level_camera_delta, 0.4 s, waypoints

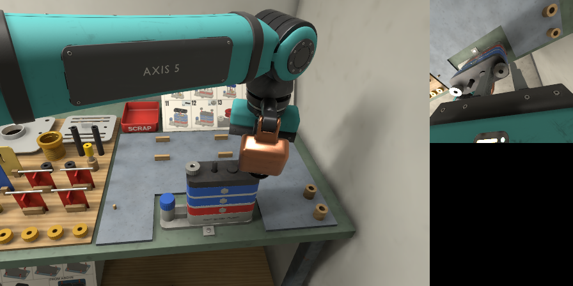R 97 358 394, 0 100 0, 99 0 -15, 35. Camera 512, 3 63 78, 100 -5 0

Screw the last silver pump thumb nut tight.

R500500500500387499500
